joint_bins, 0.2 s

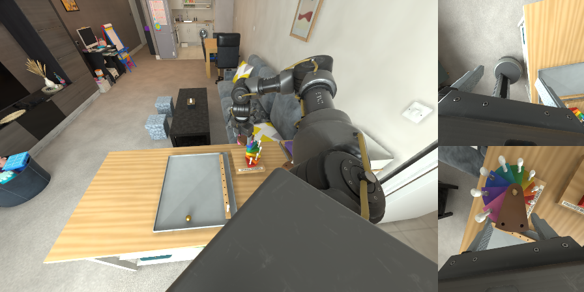R joints 111 67 -130 99 -74 -4 -147, 439 -568 219, -1 -18 -98, -100 5 0, 82. L joints 137 40 -125 120 -71 29 -170, 451 299 429, 0 0 -100, 44 -90 0, 110. Torso joints 917. Base. Head -45 45. Camera 108 -58 755, 50 -50 -71, -71 -71 0

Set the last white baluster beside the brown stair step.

136 128 134 147 112 131 161 190 128 128 128 128 128 128 128 255 128 128 128 128 128 128
